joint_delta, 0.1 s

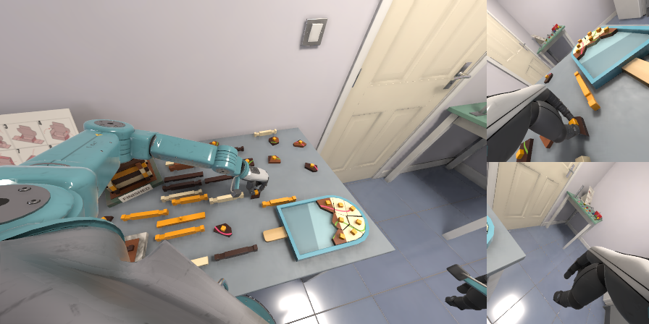R joints 106 71 -124 133 36 -78 109, 420 -340 94, 0 0 -100, 84 -55 0, 18, tips 16 24 125, 15 70 125, 7 44 74. L joints 68 57 -89 115 43 -44 37, 463 184 29, 0 0 -100, -82 58 0, 4, tips 15 -33 125, 16 -59 126, 7 -44 74. Torso joints 296. Base. Head 32 46. Camera 140 42 552, 59 37 -72, 53 -85 0

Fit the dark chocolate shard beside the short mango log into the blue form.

R500500500500500500500499t500500500i500500500m500500500 L503502501505504496500496t500495498i501504499m500500498 B500500500
